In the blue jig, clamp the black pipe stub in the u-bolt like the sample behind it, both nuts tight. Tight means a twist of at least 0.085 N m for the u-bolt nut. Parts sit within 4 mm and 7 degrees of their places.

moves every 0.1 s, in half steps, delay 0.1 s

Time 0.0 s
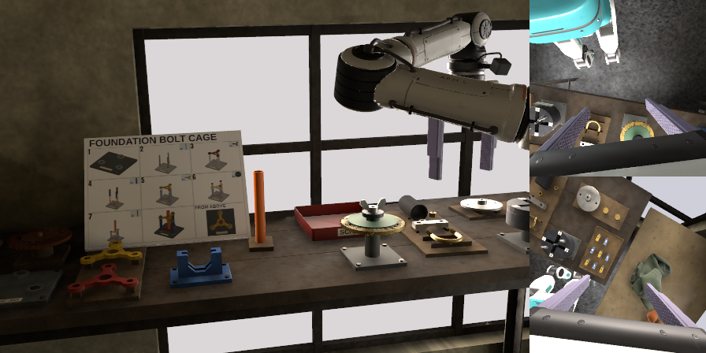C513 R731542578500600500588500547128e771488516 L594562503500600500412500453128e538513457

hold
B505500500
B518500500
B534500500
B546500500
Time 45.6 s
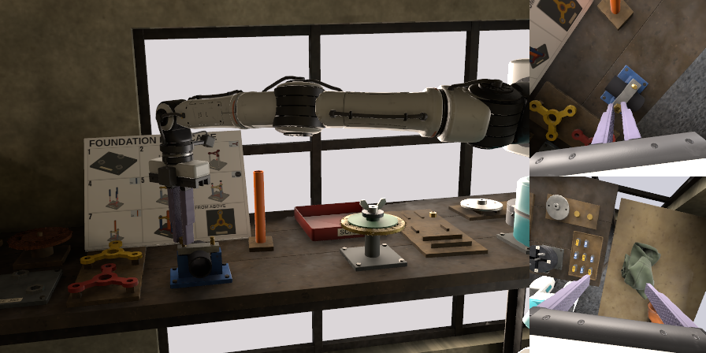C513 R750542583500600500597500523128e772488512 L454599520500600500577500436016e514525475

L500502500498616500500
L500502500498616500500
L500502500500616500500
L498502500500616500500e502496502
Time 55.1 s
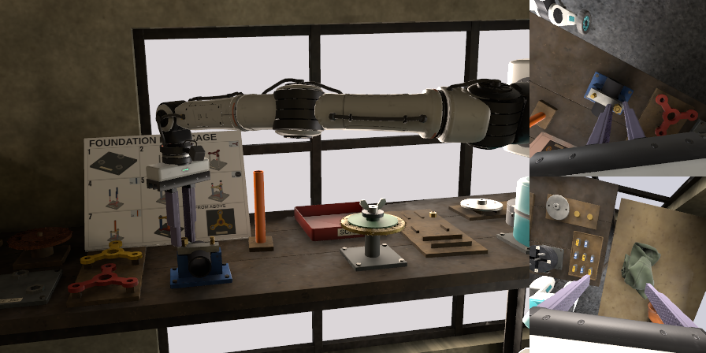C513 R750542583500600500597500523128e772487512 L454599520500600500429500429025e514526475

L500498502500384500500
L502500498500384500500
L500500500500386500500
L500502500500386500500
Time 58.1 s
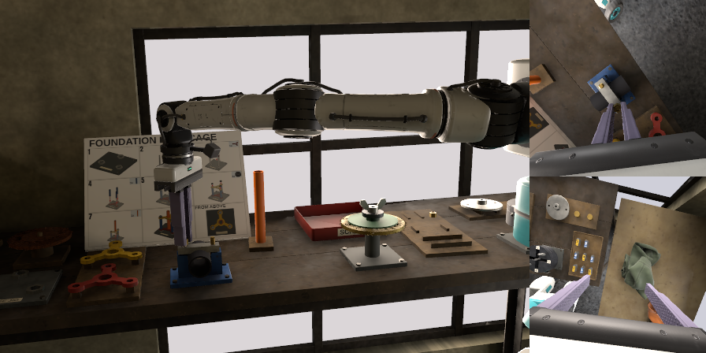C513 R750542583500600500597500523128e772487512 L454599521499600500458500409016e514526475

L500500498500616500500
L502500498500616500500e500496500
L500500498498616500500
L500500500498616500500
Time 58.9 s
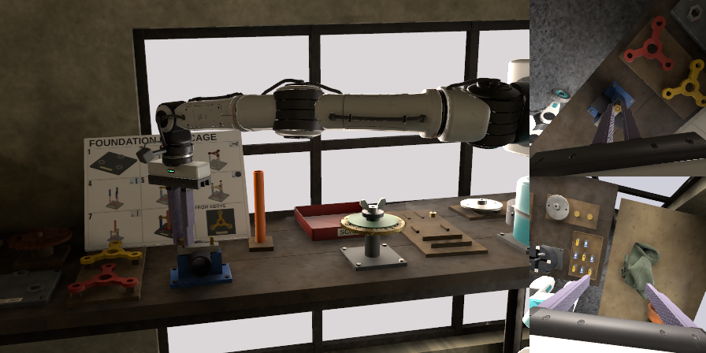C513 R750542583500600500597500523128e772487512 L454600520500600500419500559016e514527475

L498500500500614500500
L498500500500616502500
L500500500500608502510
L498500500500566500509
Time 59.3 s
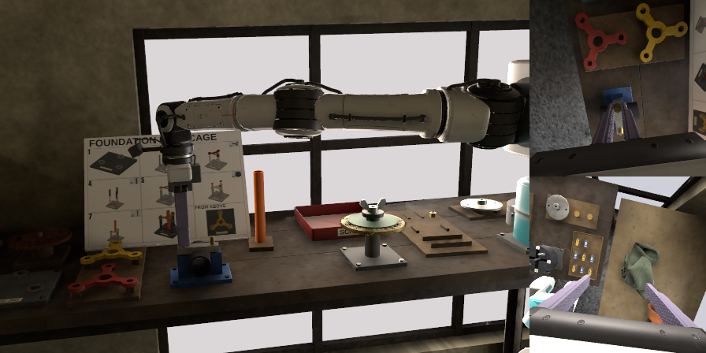C513 R750542583500600500597500523128e772488512 L454600520500600500493500600016e514526475

L498500500500524500500
hold
L500500500500492500500
L500500500500450500500
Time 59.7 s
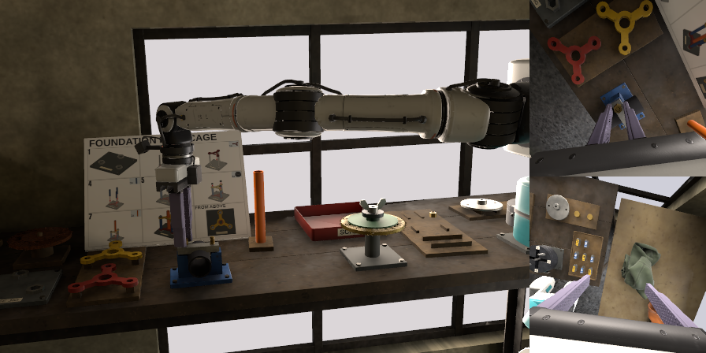C513 R750542583500600500597500523128e772488512 L454600520500600500523500597025e514527475

L500500500500408500500e502494500
L500500500500390500500
L500500500500386500500
L500500500500384500500
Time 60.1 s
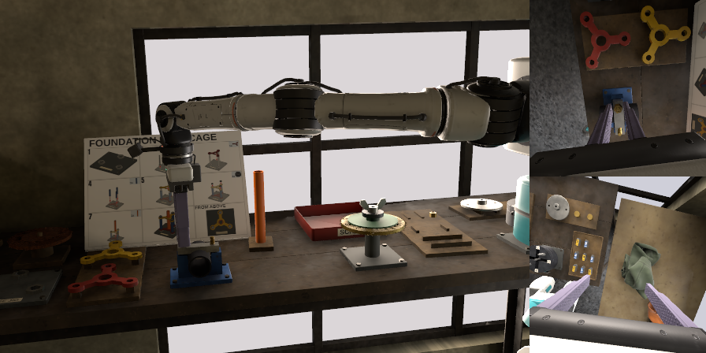C513 R750542583500600500597500523128e772487512 L454600520500600500467500594025e514526476

L500500500500384500500
Re498500500 L500500500500386500500e499494496
L502500500500386500500
L500498502500384500500
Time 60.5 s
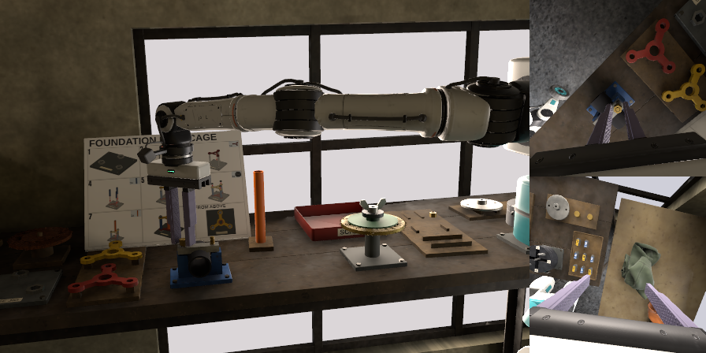C513 R750542583500600500597500523128e772487512 L454600520500600500406500535025e514526475

L500500498500384500500
L500500500500386500500
L500500500500386500500
L500500500500386500500e502494502
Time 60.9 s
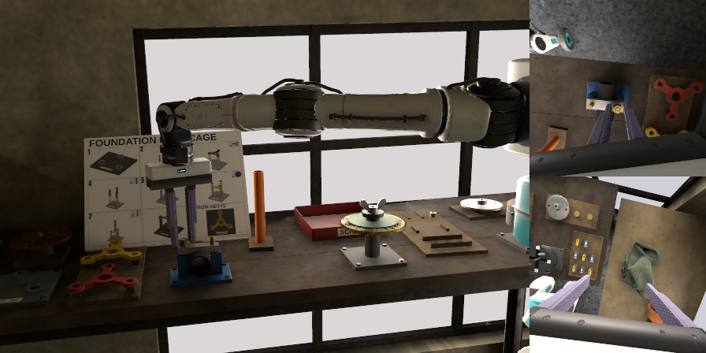C513 R750542583500600500597500523128e772487512 L454600520500600500408500460025e514526475

L500500498500384500500
L500500502500384500500
L502500500500386500500
L500500500500386500500
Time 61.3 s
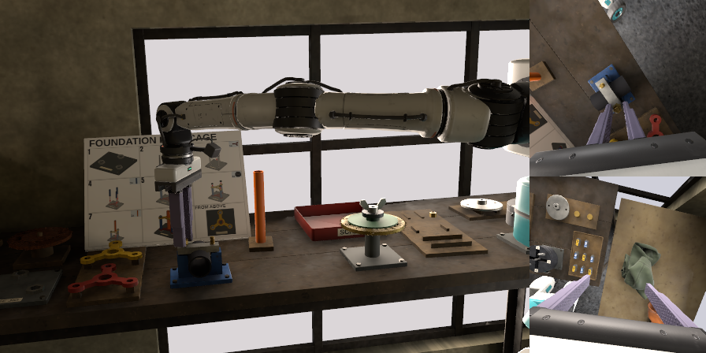C513 R750542583500600500597500523128e772487512 L454600520500600500482500402025e514526475

L500500500500386500500e503494504
L500500500500386500500
L500500500502384500500
L500500500502384500500
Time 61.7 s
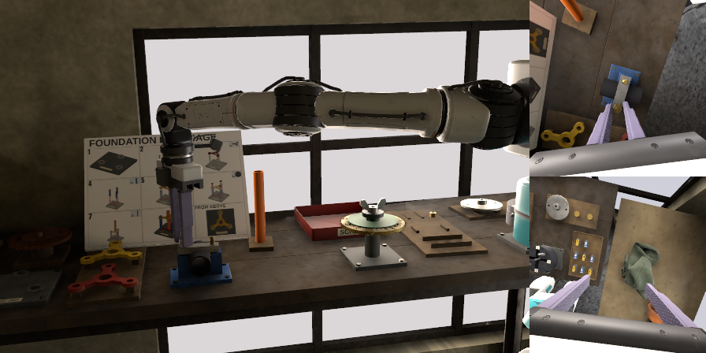C513 R750542583500600500597500523128e772488512 L454600521500600500564500423025e514525475

L500500500500386500500
L500500500500386500500e500494502
L500500500500392500475
L500500500500434500500
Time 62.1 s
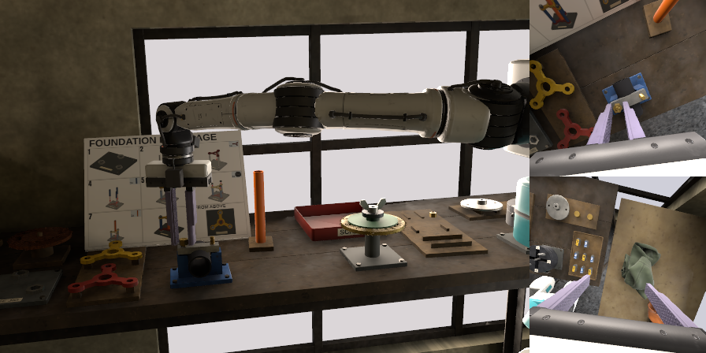C513 R750542583500600500597500523128e772487512 L454600520500600500600500499025e514525475

L500500500500478500500
hold
L500500500500500500500
hold
hold
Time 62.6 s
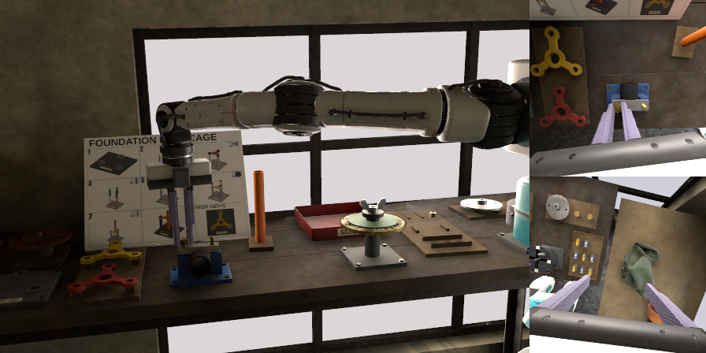C513 R750542583500600500597500523128e772487512 L454600520500600500596500529016e514525475

L500500500500548500500
L500500500500598500500
L500500500500616500500
L500500500500616500500
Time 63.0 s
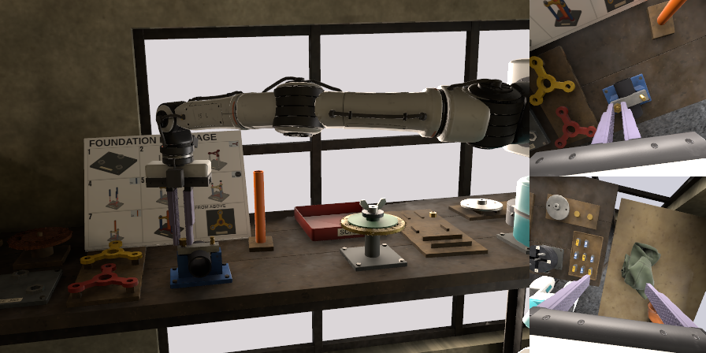C513 R750542583500600500597500523128e772487512 L454600520500600500598500482016e514525475

L500500500500616500500e500496502
L500500500500616500500
L500500500500616500500
L500500500500616500500
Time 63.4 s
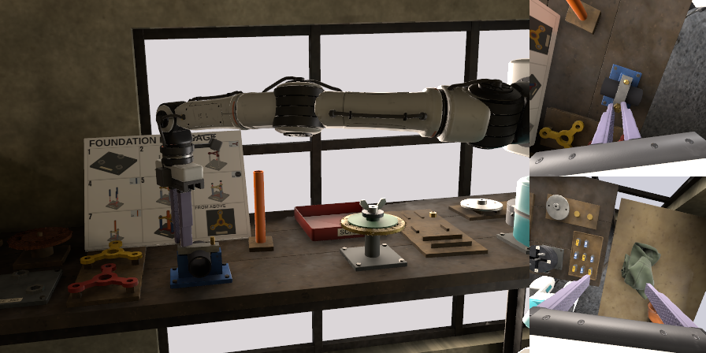C513 R750542583500600500597500523128e772487512 L454600520500600500549500413016e514525475

L500500500500616500500
L500500500500616500500
L500500500500614500500e502496502
L500500500500614500500
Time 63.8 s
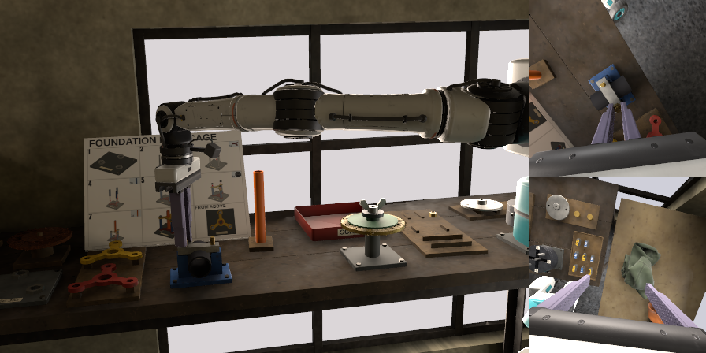C513 R750542583500600500597500523128e772487512 L454600520500600500464500407016e514526475

L500500500498616500500
L500500500500616500500
L500500500500616500500
L500500500500616500500e502496500
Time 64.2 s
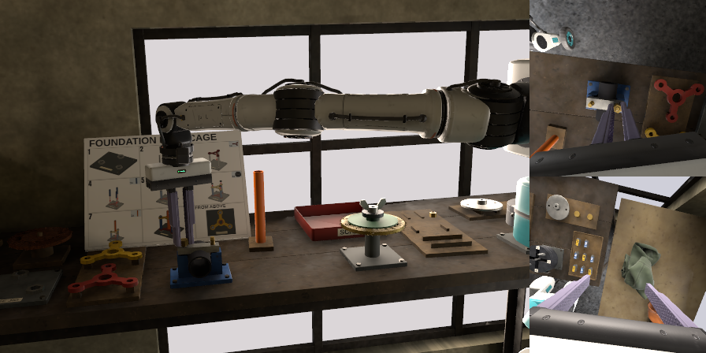C513 R750542583500600500597500523128e772487512 L454600520500600500405500468016e514526475

L500500500500616500500
L500500500500616500500
L500500500500616500500
L500500500500616500500
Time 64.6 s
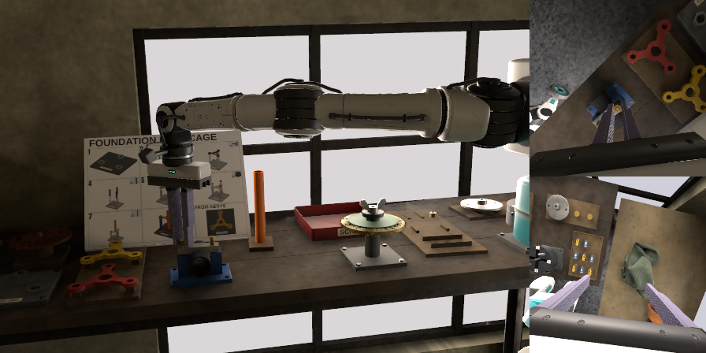C513 R750542583500600500597500523128e772487512 L454600521500600500410500543016e514526475

L500500500500616500500
L500500498500616500500e502496498
L500500498502616500500
L500500500500608500510
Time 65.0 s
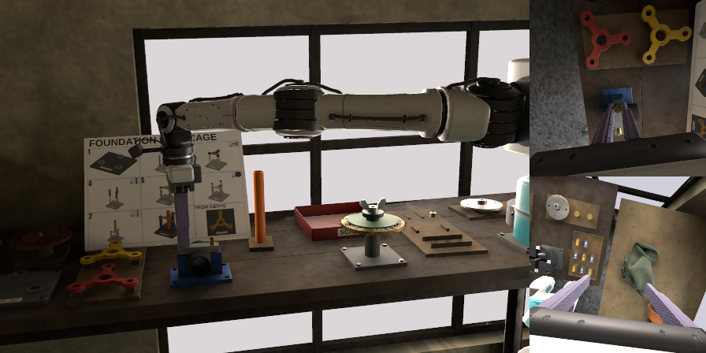C513 R750542583500600500597500523128e772487512 L454600520500600500487500599016e514526475

L500500500500568500509
L500500500500524500500
hold
hold
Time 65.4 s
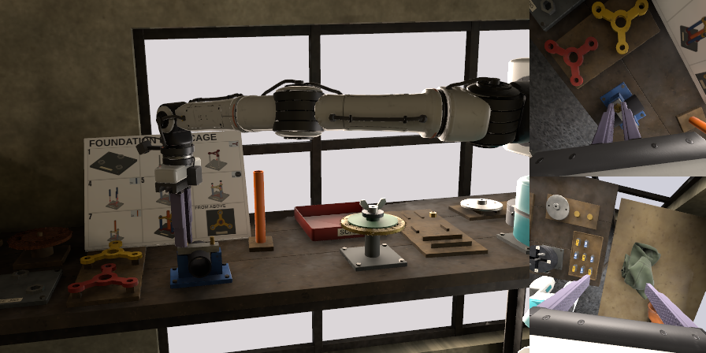C513 R750542583500600500597500523128e772487512 L454600520500600500528500596025e514527475

hold
L500500500500492500500
L500500500500452500500
L500500500500408500500
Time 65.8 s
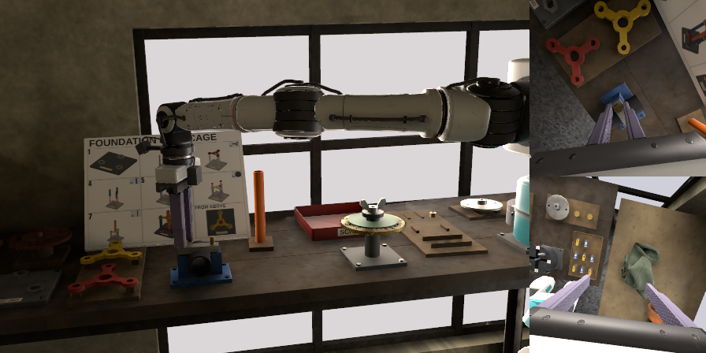C513 R750542583500600500597500523128e772487512 L454600520500600500521500598025e514527475

L500500500500388500500e503494504
L500500500500386500500
L498498502500386500500
L500500500500384500500
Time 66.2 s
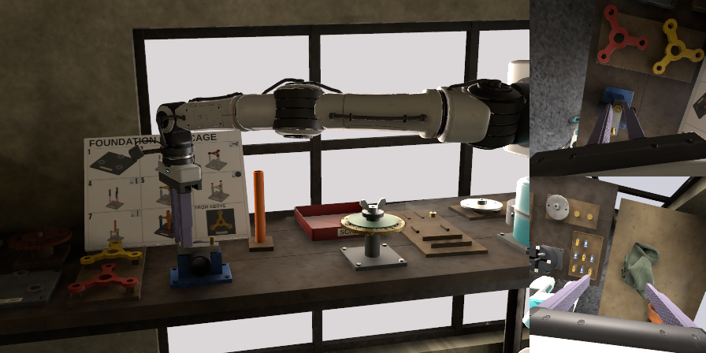C513 R750542583500600500597500523128e772488512 L454600520500600500442500581025e514526475

L500500500500384500500
L500500498500386500500
L500500500500386500500e501494504
L500500500500386500500
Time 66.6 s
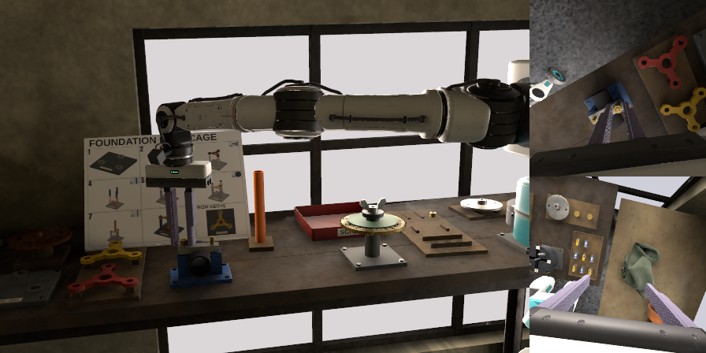C513 R750542583500600500597500523128e772487512 L454600520500600500402500518025e514527475

L500498502500386500500
L502500500500384500500
L500502498500384500500
L500500500500386500500
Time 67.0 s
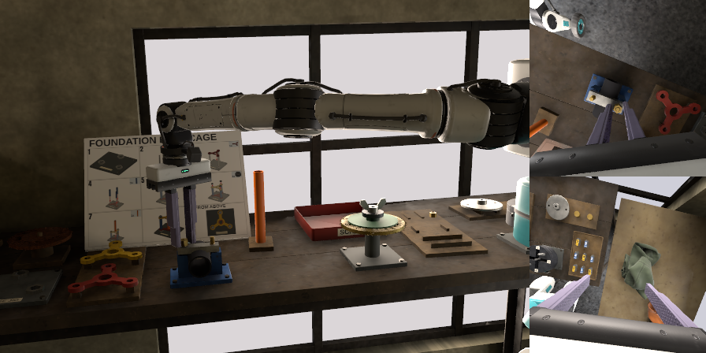C513 R750542583500600500597500523128e772487512 L454600520500600500430500428025e514526475

L500500500500386500500e501496504
L500500500500386500500
L500500500502384500500
L500500500500384500500
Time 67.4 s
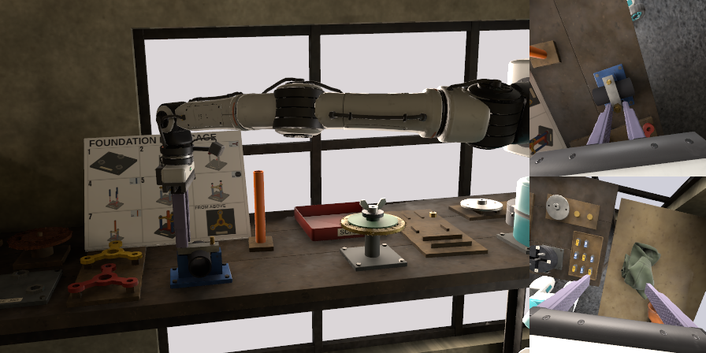C513 R750542583500600500597500523128e772487512 L454600521500600500510500400025e514526475

L500500500500386500500e501494504
L500500502500386500500
L500500500500386500500
L500500498500384500500
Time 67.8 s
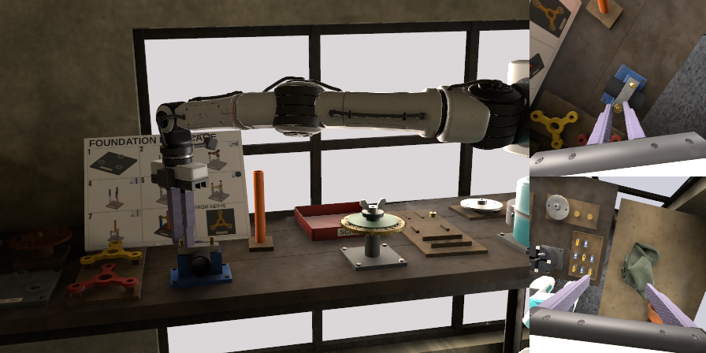C513 R750542583500600500597500523128e772488512 L454600521500600500583500444025e514525476

L500500500500384500500
L502500500500394500475e502494498
L500500500500434502500
hold
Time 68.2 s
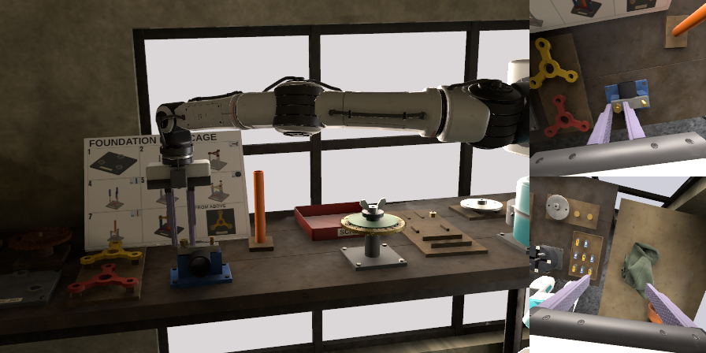C513 R750542583500600500597500523128e772487512 L454600521500600500598500520025e514525476

L500500500500496500500
hold
hold
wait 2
L500500500500550500500
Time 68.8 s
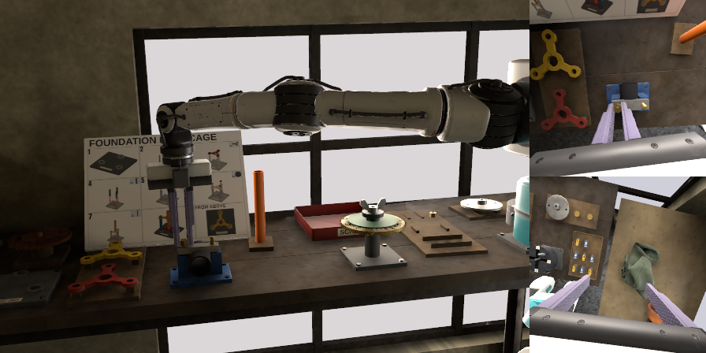C513 R750542583500600500597500523128e772487512 L454600520500600500597500525016e514525475

L500500500500598500500
L500500500500614500500
L500500500500616498500
L500500500500616498500
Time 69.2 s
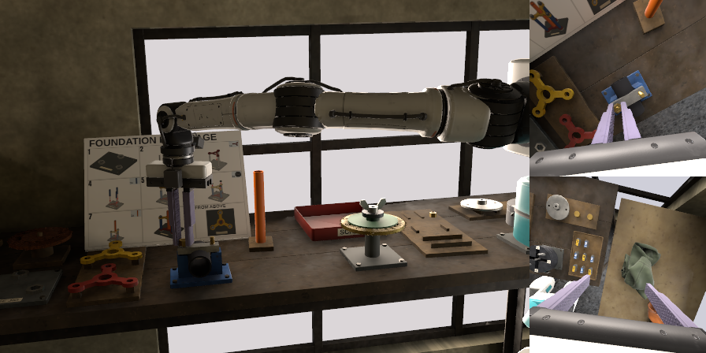C513 R750542583500600500597500523128e772487512 L454600520499600500594500467016e514526475

L500500500500616500500e502496500
L500500500500616500500
L500500500500616500500
L500500500500616500500
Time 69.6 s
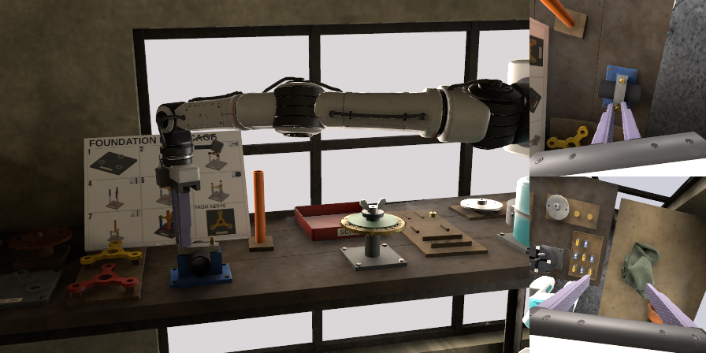C513 R750542583500600500597500523128e772488512 L454600520500600500535500406016e514526475

L500500500500616500500
L500500500500616500500e502496502
L500500500500616500500
L500500500498616500500
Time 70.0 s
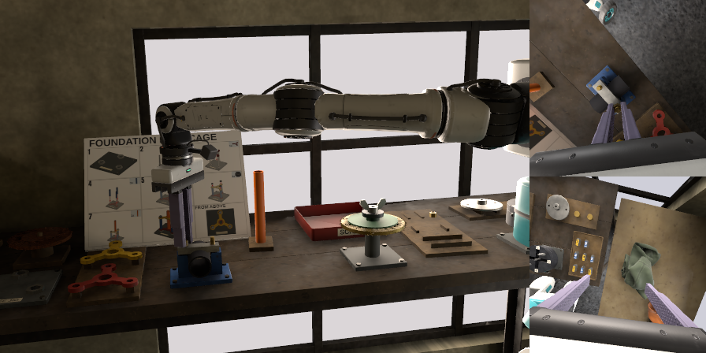C513 R750542583500600500597500523128e772487512 L454600521500600500450501414016e514526475

L500500500498616502500
L500500498500616500500
L500500498500616500500
L500500500500616500500e502496500
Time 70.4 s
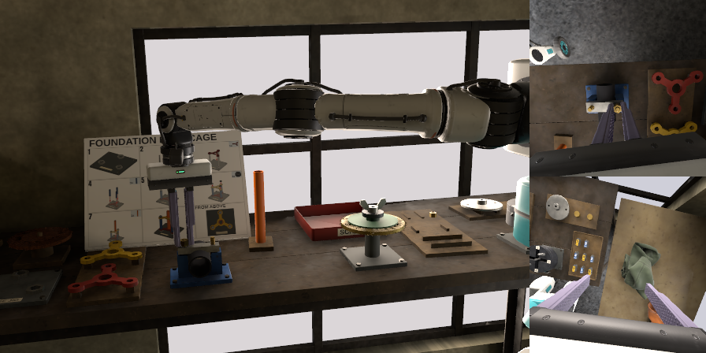C513 R750542583500600500597500523128e772487512 L454600520500600500401500484016e514527475

L500500500500616500500
L498500500500616500500
L500500500500616500500
L500500500500616502500
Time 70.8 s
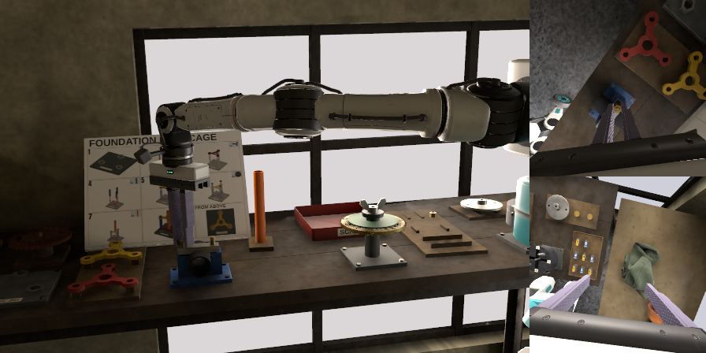C513 R750542583500600500597500523128e772487512 L454600520500600500425500566016e514526476

L500500500500616502500
L498500500500616500500e503496504
L498500500500608498510
L500500500500566500509
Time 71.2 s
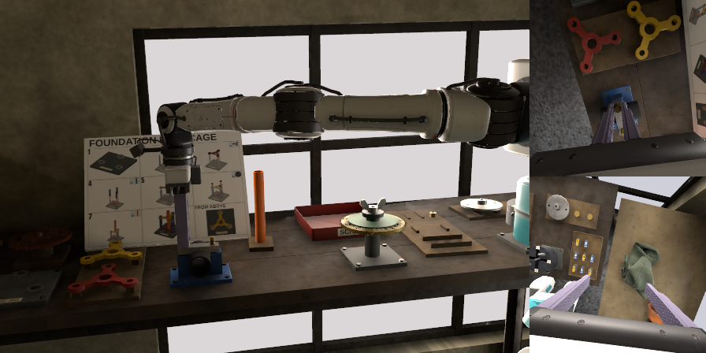C513 R750542583500600500597500523128e772488512 L454600520500600500503500600016e514527475

L500500500500524500500
hold
L500500502500492500500
L500500500500450500500
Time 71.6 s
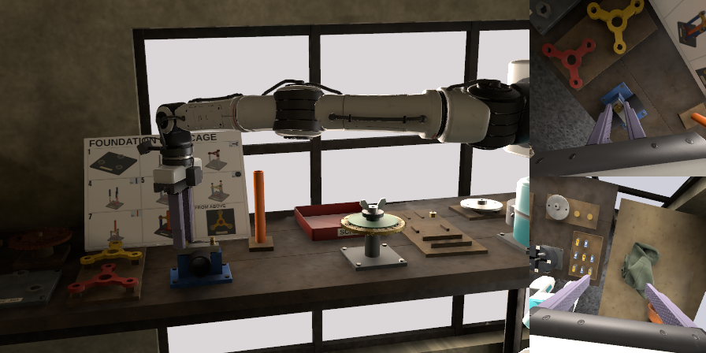C513 R750542583500600500597500523128e772488512 L454600520500600500533500595026e514527476

L500500500500408500500
L500500500500388502500
L500500500500386502500e499496496
L500500498500386500500
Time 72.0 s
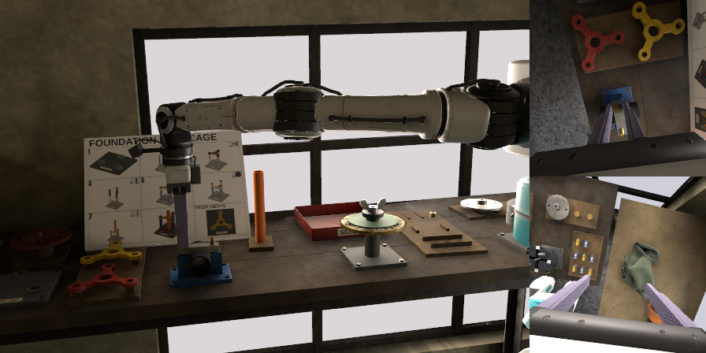C513 R750542583500600500597500523128e772488512 L454600521500600500475500597025e514527475

L500500500500384500500
L500500500500384500500
L500500500500386500500e502494502
L500500500500386500500
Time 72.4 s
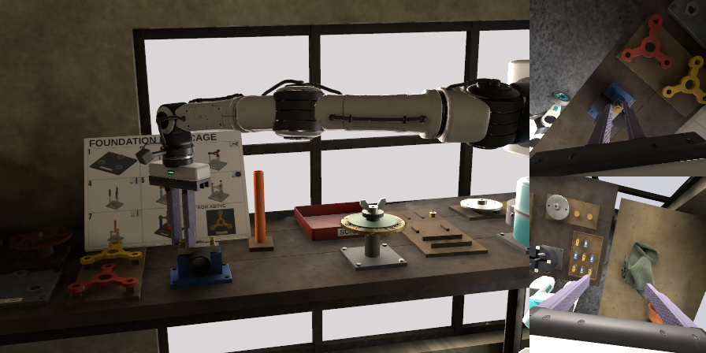C513 R750542583500600500597500523128e772487512 L454600520500600500410500543025e514527475

L500500502500384500500
L500500500500384500500
L500500500500386500500
L502500498500386500500
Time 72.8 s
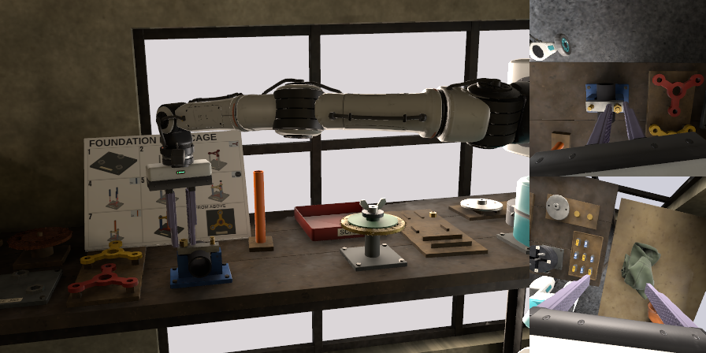C513 R750542583500600500597500523128e772487512 L454600521500600500405500469025e514526475

L500500500500386500500e502494502
L500500500500384500500
L500498502500384500500
L500500498500386500500
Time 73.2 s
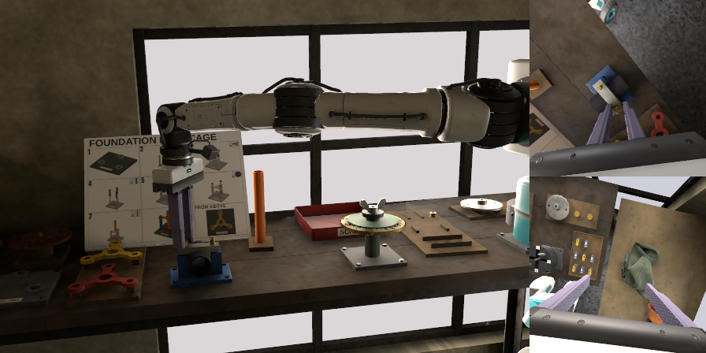C513 R750542583500600500597500523128e772487512 L454600521500600500473500404025e514526475

L500500498500386500500
L500500500500386500500e502494500
L500500500500386500500
L500500502500384500500
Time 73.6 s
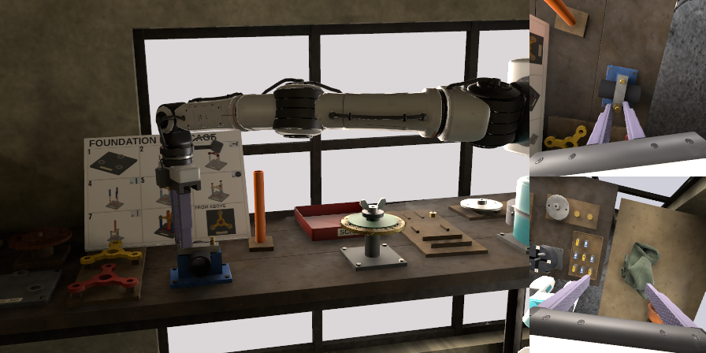C513 R750542583500600500597500523128e772487512 L454600520500600500556500417025e514526476

L500502500500384500500
L500500500500386502500
L500500498500394502475e501496496
L500500500500434500500
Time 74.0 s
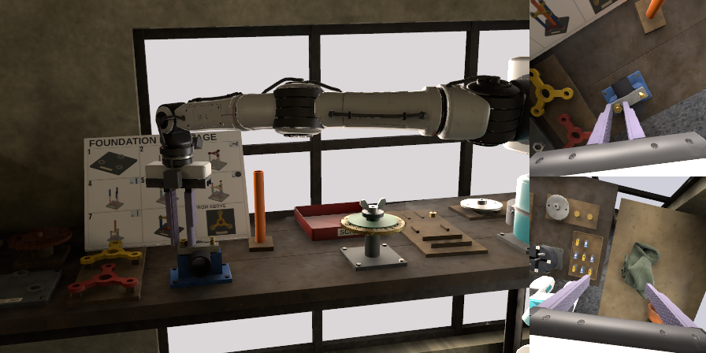C513 R750542583500600500597500523128e772487512 L454600520500600500600500490025e514526475

L500498502502476500500
hold
hold
hold
